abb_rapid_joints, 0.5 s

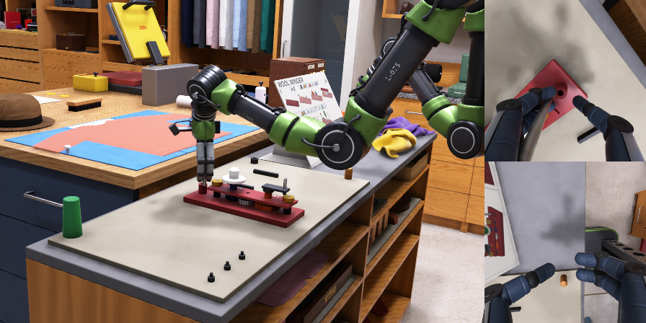R joints 25 -11 143 16 -98 160, 364 -322 152, -5 0 -100, -100 -4 5, 25, tips 0 -22 129, 12 21 131, -12 21 131. L joints 4 21 90 28 -88 133, 618 211 77, -6 5 -100, 66 -75 -8, 24, tips 0 19 146, 12 -22 147, -12 -21 147. Torso joints 653. Base. Camera -110 1321 480, 47 -84 -27, -87 -50 5
T_ROB_R: MoveAbsJ [25.0,-11.1,143.0,16.2,-97.6,160.1], vmax, fine, tool0;
T_ROB_R: g_MoveTo 25.1;
T_ROB_R: Set_thumb [0.0,-21.6,129.4];
T_ROB_R: Set_index [11.5,20.6,130.8];
T_ROB_R: Set_middle [-11.5,20.7,130.9];
T_ROB_L: MoveAbsJ [3.7,21.3,89.7,27.9,-88.0,132.7], vmax, fine, tool0;
T_ROB_L: g_MoveTo 23.8;
T_ROB_L: Set_thumb [0.0,19.4,145.8];
T_ROB_L: Set_index [11.5,-21.5,146.7];
T_ROB_L: Set_middle [-11.5,-21.4,146.8];
Set_torso [652.6];
Set_base [0.0,0.0,0.0];

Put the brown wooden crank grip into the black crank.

T_ROB_R: g_MoveTo 25.2;
T_ROB_R: Set_thumb [0.0,-21.1,129.5];
T_ROB_R: Set_index [11.5,20.7,130.8];
T_ROB_R: Set_middle [-11.5,20.1,130.8];
T_ROB_L: MoveAbsJ [3.7,23.7,94.9,28.0,-94.8,136.3], vmax, fine, tool0;
T_ROB_L: g_MoveTo 22.4;
T_ROB_L: Set_thumb [0.0,19.5,145.7];
T_ROB_L: Set_index [11.5,-19.4,146.8];
T_ROB_L: Set_middle [-11.5,-20.5,146.9];
